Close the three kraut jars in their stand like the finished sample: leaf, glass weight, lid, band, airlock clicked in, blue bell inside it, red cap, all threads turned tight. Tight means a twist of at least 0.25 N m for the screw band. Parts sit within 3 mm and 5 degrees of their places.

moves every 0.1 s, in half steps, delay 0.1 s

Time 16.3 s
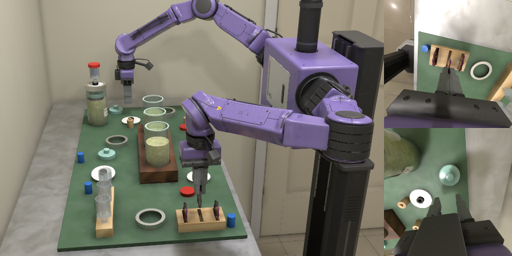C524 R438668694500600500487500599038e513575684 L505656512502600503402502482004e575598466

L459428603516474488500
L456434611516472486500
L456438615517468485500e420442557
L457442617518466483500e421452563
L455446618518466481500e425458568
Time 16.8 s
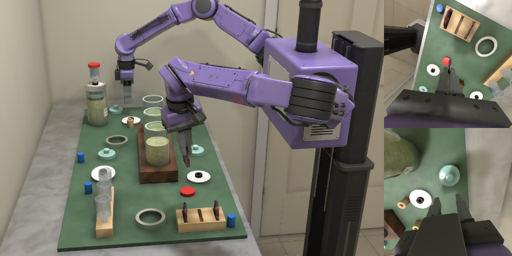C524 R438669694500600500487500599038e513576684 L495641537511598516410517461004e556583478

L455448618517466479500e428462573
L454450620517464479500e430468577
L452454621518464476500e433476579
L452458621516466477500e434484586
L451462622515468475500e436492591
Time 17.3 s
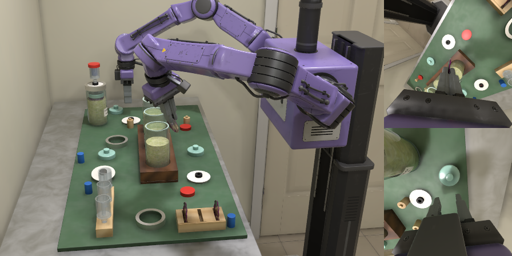C524 R438668694500600500487500599038e513575684 L484629564522592532428538442004e540575496

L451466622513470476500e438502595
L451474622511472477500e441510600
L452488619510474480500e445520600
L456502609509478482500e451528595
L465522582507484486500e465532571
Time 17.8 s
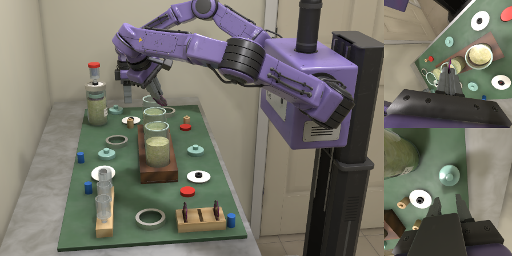C524 R438669694500600500487500599038e513576684 L473624592530584545449554433004e526578519

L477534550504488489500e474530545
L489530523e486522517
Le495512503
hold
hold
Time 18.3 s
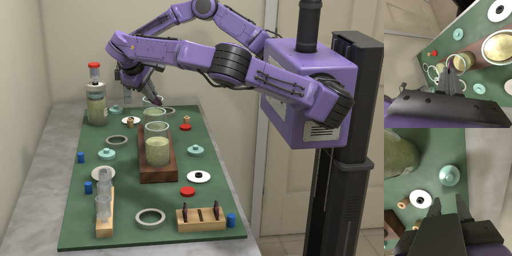C524 R438669694500600500487500599038e513576684 L470629598531582548456557431004e523582525

hold
R494492501501500502500 L500510500
R483484501500500504500 L501520502
R458486504498500510500 L501536502
R437498507498500514500 L501548502
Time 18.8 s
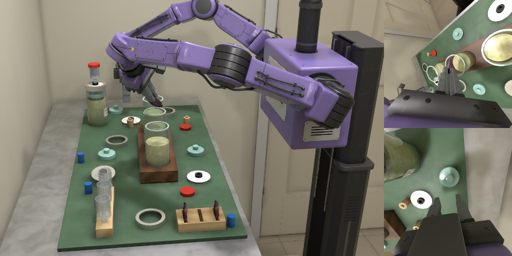C524 R434666694496600500487500599038e512576684 L471633599531582548456557431004e522583525

R436508510498500514500 L500550500
R450510506499500512500 L498546501
R473506504 L500536500
L505530502
L507524506
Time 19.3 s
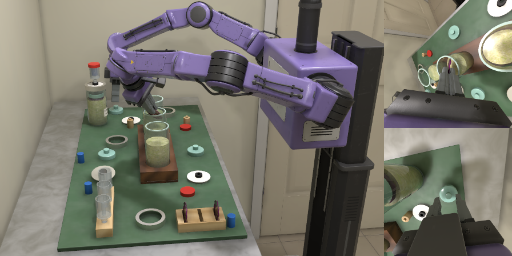C524 R425668695490599499487500599038e508583683 L471642599531582548456557431004e521586524

L505520506
L503512505
L502504504
R500500500
hold
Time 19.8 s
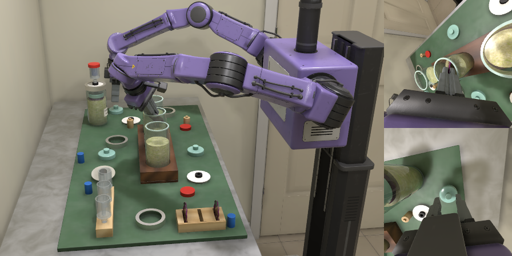C524 R425668695490599499487500599038e508583684 L471645600531582548456557431004e521587524

hold
R500508500
R500516500
R500530500
R500538500
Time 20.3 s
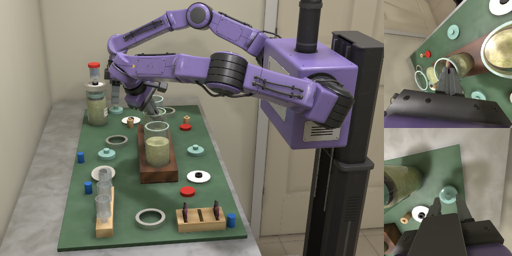C524 R425671695490599499487500599038e508585683 L471644600531582548456557431004e521587524

R501536502
R501528502
R500514500
hold
hold
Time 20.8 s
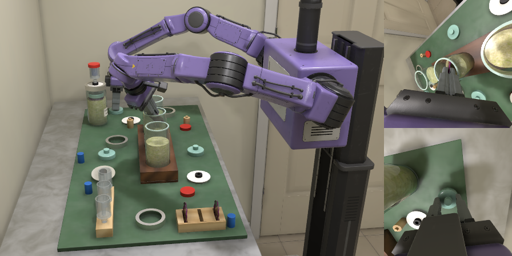C524 R425676695490599499487500599038e507587683 L471644600531582548456557431004e521587524

R500498500500500500475
hold
hold
hold
hold
R500500500500500500493
R500500500500500500504
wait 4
R501478497 L501498502500500500510
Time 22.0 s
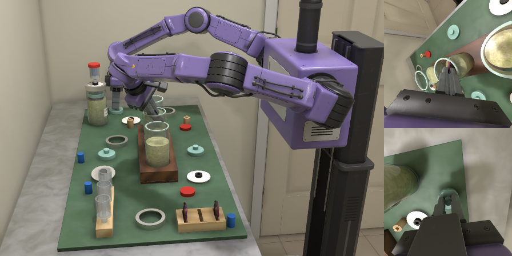C524 R425676695490599499487500599018e507588683 L471644600531582548456557431004e521587524

R504452494500502500500 L502498504
R508416479 L503498503
R515396462500504500500 L502496499
R522388439500504500500 L497482493
R530396422500506500500 L495464485
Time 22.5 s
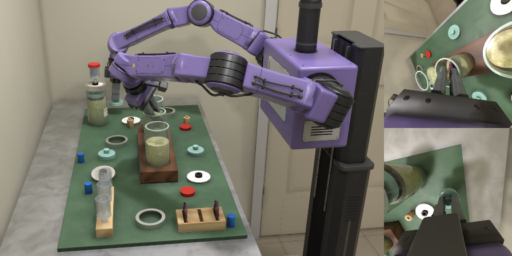C524 R427661691489599499489500599018e512575681 L471644601531582548456557431014e521586525

R536410406500506500500 L500450471500502504500
R538422396499506498500e541434461 L512446455499506507500
R541432389499506498500 L531458428497512512500
R544440385499506498500 L547474406494518516507
R545450382500506500500 L558492387491522519500e558470396
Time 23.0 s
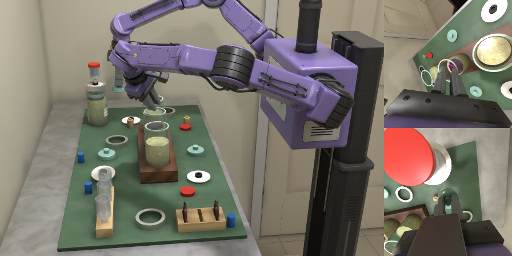C524 R436641667489599499494500600018e521560672 L475634588528585544447552433016e527579514

R546454380500506500500 L562502381490526522500e564480395
R545460378499506498500 L563510378489528523500e569490397
R545464378499506498500 L563514378487530524500
R545470378499506498500 L563518378487534524500
R547472377500506500500 L563522378485536525500
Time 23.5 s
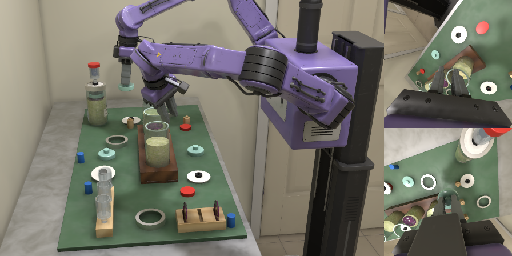C524 R445633642489599500499500600018e530551658 L488635564521592533428537442021e544576491

R547476377500506500500 L563526378484536523500e584524419
R547476377500506500500 L561528379481536522500e586534423
R545482378 L562532381481536520500e587548427
R544484381499504498500 L560536382482534517500
R537488399497504499500 L559544385481534516500
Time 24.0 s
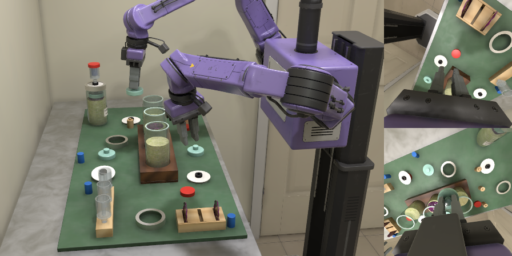C524 R456628614489599501503499600018e536549643 L502641537510598517409516461021e564585473

R528492423 L557548385483532515500
R516494458 L555558391482530513500
R506498484500500500500 L551566401483526510500
L539568427485522507500
L523560454489514505500
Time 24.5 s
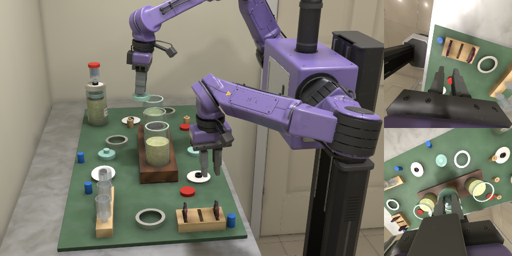C524 R461627601490599501505500600018e538550638 L515654512502600504402502482021e585604464

L510540478495508503500
hold
L502504499
hold
hold
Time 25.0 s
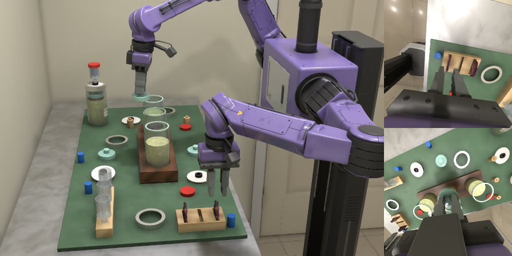C524 R461627601490599501505500600018e538550638 L517660508500600500401500487021e588608464

R511500499501500502500e508494507 L500506500
R522500499501500506500e518488511 L500516500
R537502498501500513500e538478515 L502530499
R550506499503500516500e550474517 L503538501
R556514498504500514500e546476518 L503536501
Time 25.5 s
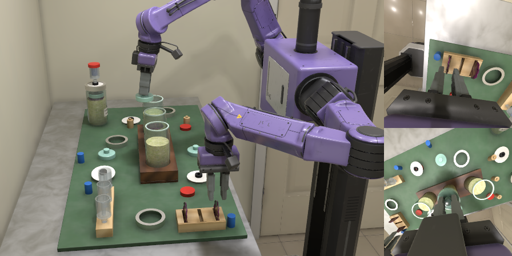C524 R467628601482598502505499600018e544546641 L517666508500600500401500487021e588608464

R554524497504500509500e533482518 L500528500
R537534498e508492516 L500516500
R517542499e493500508
R504546500e484506499
R499548498
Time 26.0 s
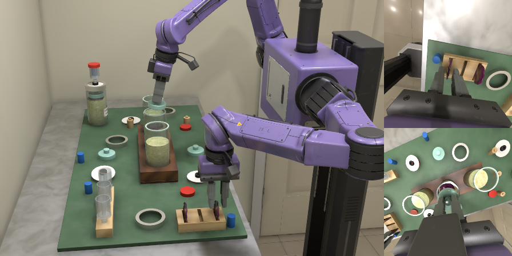C524 R473636600479598503505498600018e546545643 L517669508500600500401500487021e588609464

R499550498
R499554498500500500500
R499552498
R499536498e481508498
R502524499e483506506
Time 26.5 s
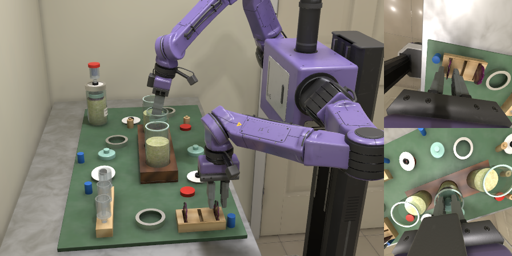C524 R473646600479598503505498600018e542547640 L517669508500600500401500487021e588609464

R504518500e485504509
R504512500e490504507 L500500500
hold
R503500501
R503498503
R503496503
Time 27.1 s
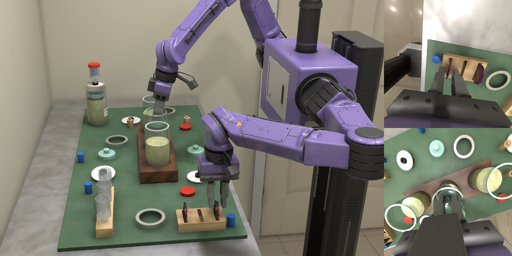C524 R473648600479598503505498600018e540548641 L517669508500600500401500487021e588609464

R502492504
hold
hold
hold
R502498499 L500500500500500500497
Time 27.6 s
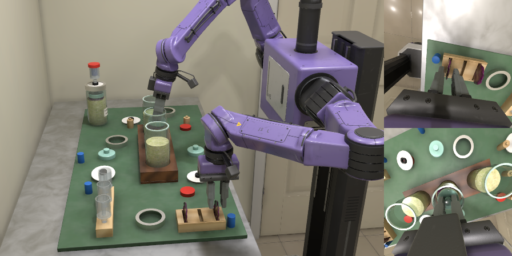C524 R473647600479598503505498600018e541547642 L517669508500600500401500487021e588609464

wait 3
L503498501
hold
L500498500500500500497
L500500500
L500500500500500500497
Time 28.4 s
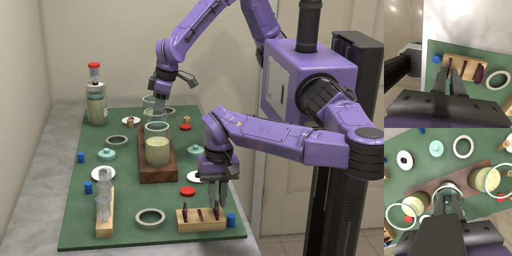C524 R473647600479598503505498600018e541547642 L517668508500600500401500487015e588609464

hold
L502500499500500500497
hold
L500500500500500500497
hold
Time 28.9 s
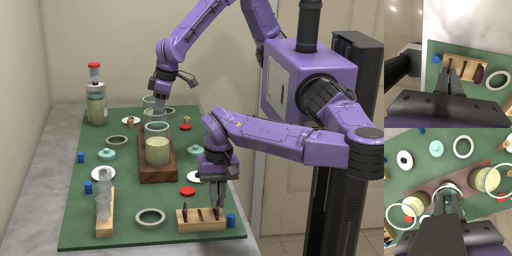C524 R473647600479598503505498600018e541547642 L517669508500600500401500487005e588609464

hold
hold
R503500501500500500510 L503480501
R503500501500500500507 L499460503
L491438515501498497500
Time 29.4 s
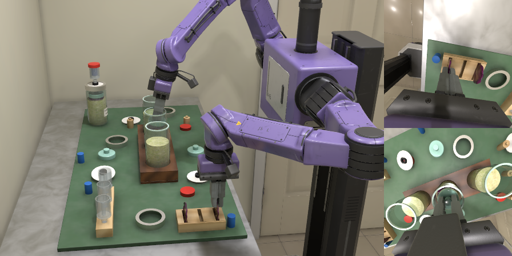C524 R473647600479598503505498600024e541547642 L517664508500600500401500487005e588608464

R500496500 L480426529504494494500
R500482500 L463422554509486487500
R500464500 L449424574511482482500e404404531
R498446501500498500500 L440430589514478478500e389404547
R491440500500496500500 L435436598515476475500
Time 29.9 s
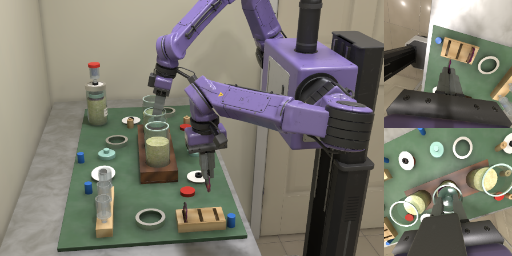C524 R473642600479598503505498600025e543546643 L508649520510599507403512477005e571591469

R469450499499490498500 L432440602516474473500
R444472497500482496513 L431444603515474471500
R415504497501472493500 L429448603515474471500e399454586
R397532497503462492500 L427452604513474470500e403470591
R392552495503456492500 L427456604513474470500e407484598
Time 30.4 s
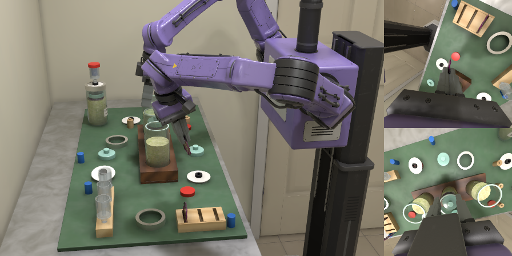C524 R457638599483599500484497599038e531551646 L491635546531592523417538460005e547577487

R395564496501454493500 L427458604511476471500e411492607
R401574495499452494500 L427462604509478472500e415506612
R408582496499452494500 L430470601506482475500
R421592497499454494500 L442486584505486482500
R435598497498460496500 L456500562505490487500
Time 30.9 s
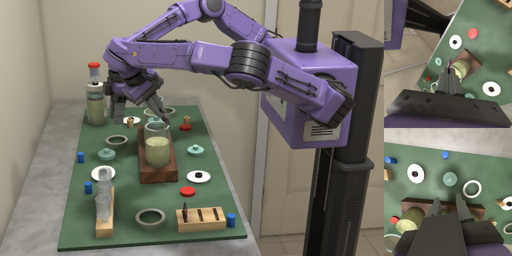C524 R438654599490599496453499588038e510574646 L477628566544584532432555452005e528578513

R458588495497470499500 L476506533
R478568495498480501500
R491538495
R499514498501496502500
hold
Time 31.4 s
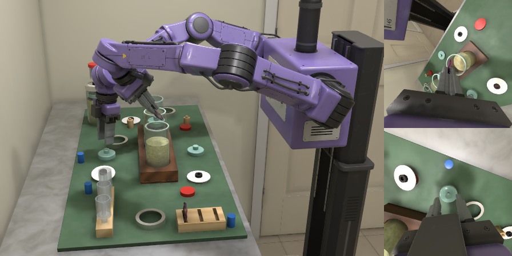C524 R432668598492599494440500580038e504587644 L473629571546582535435558451005e525580518

hold
hold
R500508500 L500508500
R500516500 L502520499
R500530500 L502536499
R498538501 L500548500
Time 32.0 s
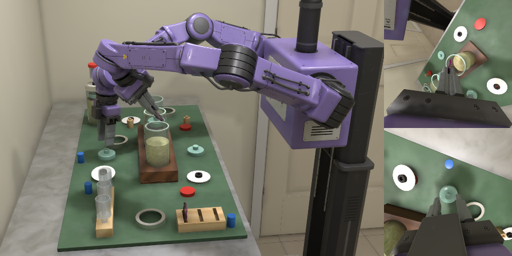C524 R432670598491599494440500580038e504588644 L474632571546582535435557451005e525581517

R498538501 L500550500
R500528500 L500544500
R500514500 L501536502
R503506501500500500475 L503532503
L506526504
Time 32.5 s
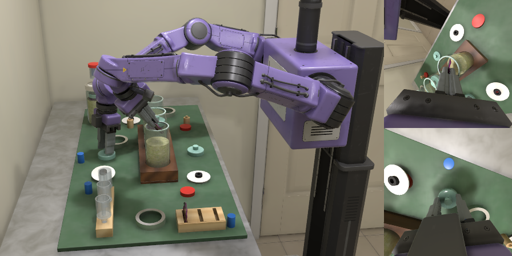C524 R432676598492599494440500580027e503591643 L474642571546582535435558451005e524585516

L507518506
R500500500 L506510504
hold
R500500500500500500493
R500500500500500500504
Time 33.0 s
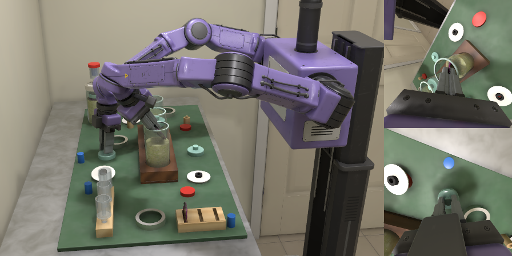C524 R432676598492599494440500580018e503591643 L475644571546582535435558451005e524585516

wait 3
L501498502500500500509
L503496503
hold
R500496500 L500496500
R503478497 L494484496
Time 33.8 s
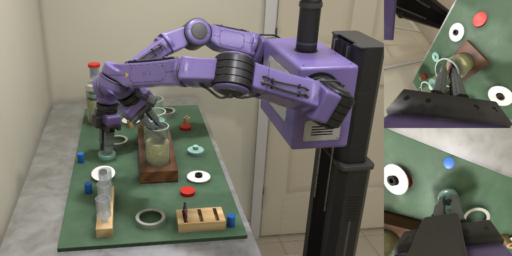C524 R432676598492599494440500580018e503591643 L475644572546582535435557451014e524584516

R509452491 L491468491
R527422477 L493454481499502503500
R543400460e527434501 L501452469499504507500e516482482
R556392445 L514466445497508512500e529478453
R563394440 L529486420495512518507
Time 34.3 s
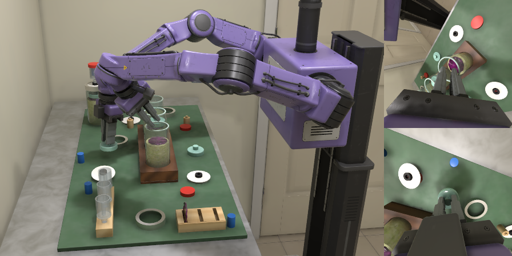C524 R437662594491599494440500580018e507579643 L474636568544583534432555451014e527581513

R567398436 L538508401493516523500
R570402432 L542522390493520528500
R572406432 L543532388490524531500
R573410429 L542538386488526532500e576510403
R574414431 L541542389486528533500e579522408
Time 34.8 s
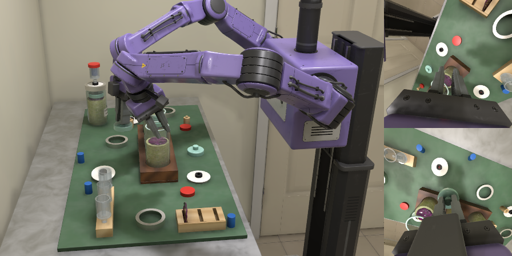C524 R452639579491599494440499580018e518566638 L483639545530593523416537460021e542578491

R570424432 L541544389486528531500e583532413
R561448441 L539546389485528529500e585538421
R546472457 L540550391484528527500
R526490475 L537554395483526525500
L536558402484522523500
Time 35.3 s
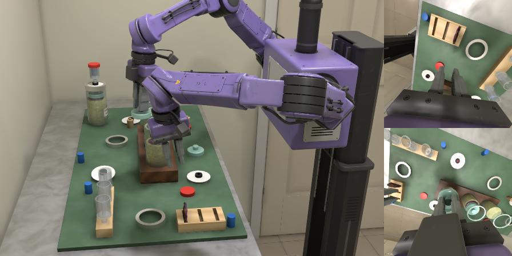C524 R466627565492599494440500580018e524562632 L493651517508599507403509479021e562587473

L528554423488516517500
L519544450492512510500
L510528473
hold
hold
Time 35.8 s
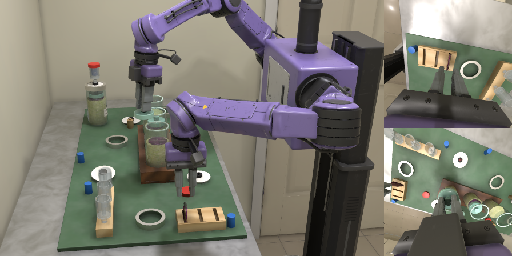C524 R466627565492599494440500580018e524562632 L497660506500600501401500487021e572595468

hold
hold
R510500507 L500506500
R517502514 L498516501
R531506525 L498530501
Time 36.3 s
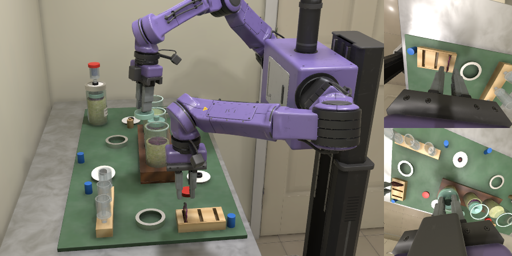C524 R468627566491599494440500580018e525560634 L497662505500600500401500487021e571595468

R541512532 L501538502
R540524530 L501536502
R531536523 L501528502
R517542514 L500516500
R507544506
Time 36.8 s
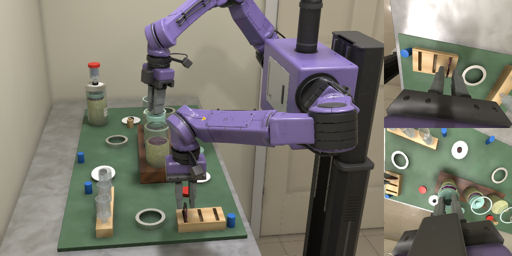C524 R475633572491599494440500580018e529555639 L497668506500600500401500487021e570597468

R501546502
R500550500e483514497
R501552502
R501548502
R501536502
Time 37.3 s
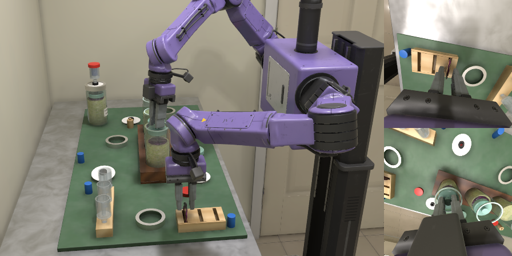C524 R475644572492599494440500580018e526558638 L497668506500600500401500487021e570597468

R500524500
R502512499
hold
hold
L500500500500500500497
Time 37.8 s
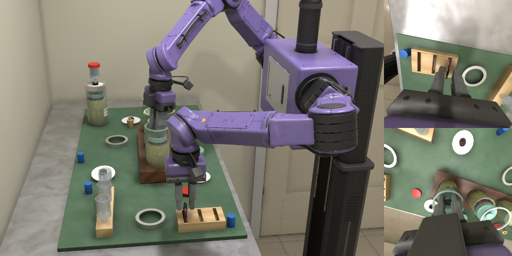C524 R475648572492599494440500580018e525559637 L497668506500600500401500487021e570597468

hold
L500500500500500500497
hold
L500498500500500500497
hold
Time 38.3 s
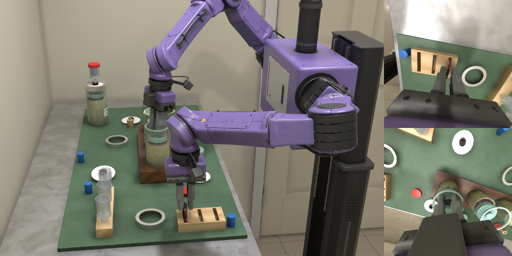C524 R475648572492599494440500580018e525559637 L497668506500600500401500487012e570597468

L500498500500500500497
hold
L501500502500500500497
hold
hold
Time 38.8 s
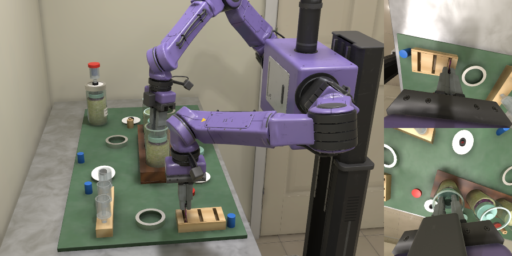C524 R475648572492599494440500580018e525559637 L497668506500600500401500487004e570597468

hold
R498498501
L500500500500500500508
R498500501
R498502501500500500510
R500502500500500500508
R500500500
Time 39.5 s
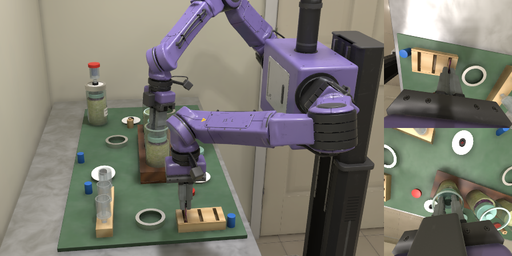C524 R475648572492599494440500580028e525559637 L497668506500600500401500487004e570597468

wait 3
R500498500
R500484500
R500466500
R500448500
R502442504
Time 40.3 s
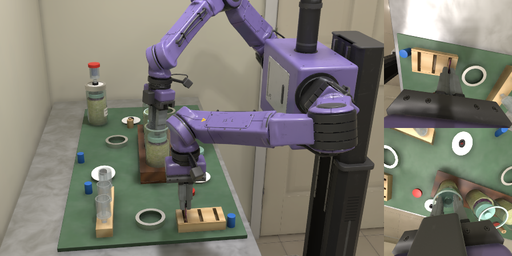C524 R475644572492599494440500580026e526558638 L497668506500600501401500487004e570597468

R499444518499510498500
R496456539500524496500
R491470570500550491500
R490484597503570488500
R490498612505582487500
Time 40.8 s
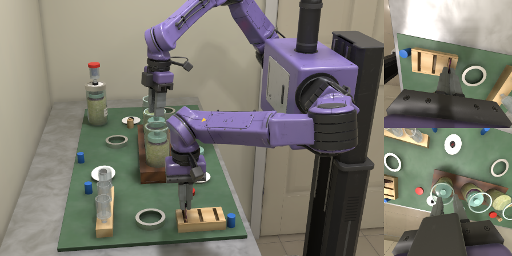C524 R474633583495600496463502593026e531552644 L497668506500600500401500487004e570597468

R491510610506580489500
R493522585505562491500
R495526555504540494500
R497520526
R500510509502506499500
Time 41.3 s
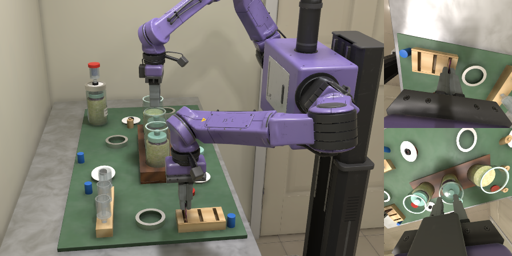C524 R472637600500600500505500600026e533550647 L497668506500600500401500487004e570597468

Re498500505
hold
hold
R500500500500500500500
hold
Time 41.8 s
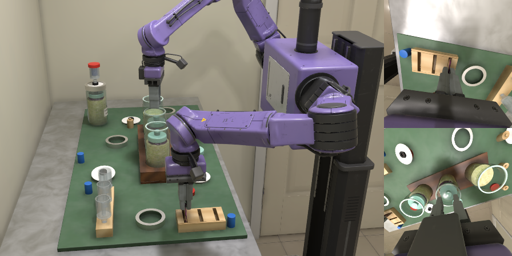C524 R472638600500600500506500600026e533550648 L497668506500600500401500487004e570597468

R498508501
R498516501
R499526503
R500532500
R500534500
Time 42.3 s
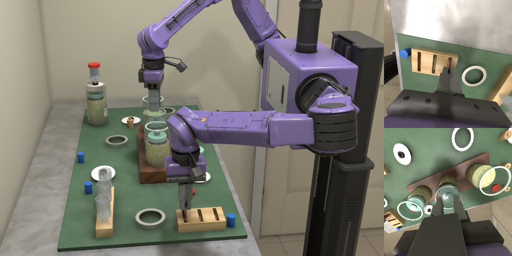C524 R472642601500600500506500600026e532551647 L497668506500600500401500487004e570597468

R500534500
R501530502
R501524502
R500514500
R500506500
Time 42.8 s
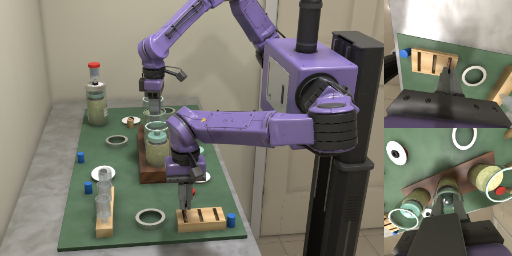C524 R472648601500600500506500600026e530552646 L497668506500600500401500487004e570597468

hold
hold
R500500500500500500487
hold
hold
hold
